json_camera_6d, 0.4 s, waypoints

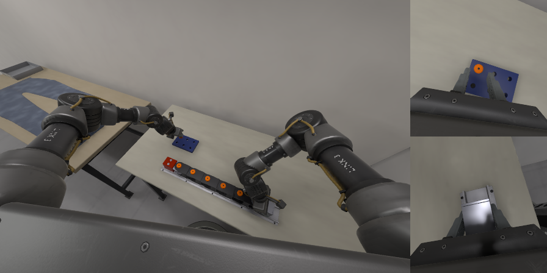R 291 334 639, 48 70 53, -42 72 -56, 52. L -171 -16 869, 16 18 97, 94 26 -20, 39. Base. Camera 746, 0 -62 -79
{"right": {"position": [0.291, 0.334, 0.639], "rotation": [0.769, -0.047, -0.638, -0.420, 0.715, -0.558], "gripper": 0.052}, "left": {"position": [-0.171, -0.016, 0.869], "rotation": [0.286, -0.949, 0.130, 0.945, 0.257, -0.202], "gripper": 0.039}, "base": [0.000, 0.000, 0.000]}

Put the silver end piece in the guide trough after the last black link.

{"right": {"position": [0.291, 0.334, 0.639], "rotation": [0.774, -0.043, -0.632, -0.420, 0.713, -0.561], "gripper": 0.074}, "left": {"position": [-0.168, -0.012, 0.888], "rotation": [0.287, -0.949, 0.130, 0.944, 0.258, -0.204], "gripper": 0.039}, "base": [0.000, 0.000, 0.000]}
